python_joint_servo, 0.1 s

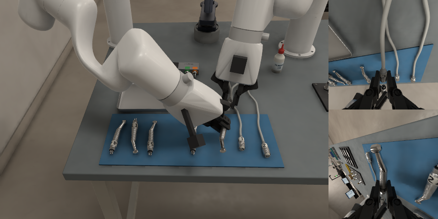R joints 155 -68 -113 100 -26 39 37, 548 57 893, -19 65 -73, -8 -75 -65, 14. L joints 55 8 -23 145 -12 9 -144, 459 84 897, 32 -11 -94, 14 99 -7, 15. Camera 1039 27 1376, -72 -15 -67, -17 99 -4
right.servo_j([2.700, -1.196, -1.971, 1.741, -0.450, 0.683, 0.644])
right.gripper.move(0.014)
left.servo_j([0.958, 0.132, -0.403, 2.533, -0.203, 0.153, -2.510])
left.gripper.move(0.015)

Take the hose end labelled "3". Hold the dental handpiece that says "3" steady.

right.servo_j([2.700, -1.194, -1.971, 1.742, -0.452, 0.681, 0.644])
right.gripper.move(0.000)
left.servo_j([0.938, 0.147, -0.386, 2.513, -0.173, 0.157, -2.540])
left.gripper.move(0.000)
